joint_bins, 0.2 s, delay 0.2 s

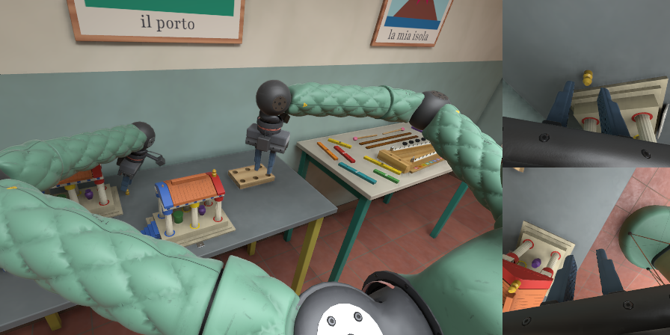R joints 102 12 -86 106 -78 93 -51, 596 188 225, 0 0 -100, -55 -83 0, 27. L joints 110 64 -122 94 78 -81 107, 800 613 43, 8 33 -94, -97 23 0, 32. Torso joints 469. Camera -58 411 651, 82 -23 -53, -21 -97 9

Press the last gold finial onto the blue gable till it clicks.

128 128 128 128 128 128 128 63 123 128 128 127 126 132 129 73 128
